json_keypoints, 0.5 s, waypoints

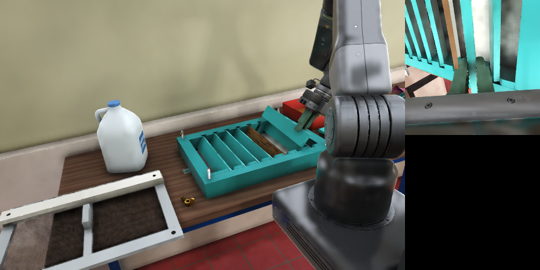R 402 -126 100, 5 57 -82, 0 -82 -57, 10. Base. Camera -301 420 533, 86 -25 -45, -33 -94 -9
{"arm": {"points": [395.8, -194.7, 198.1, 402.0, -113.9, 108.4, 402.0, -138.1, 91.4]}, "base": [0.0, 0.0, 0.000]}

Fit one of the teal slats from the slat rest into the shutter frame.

{"arm": {"points": [391.8, -185.1, 184.1, 397.9, -107.6, 92.1, 397.9, -123.9, 80.6]}, "base": [0.0, 0.5, 0.001]}
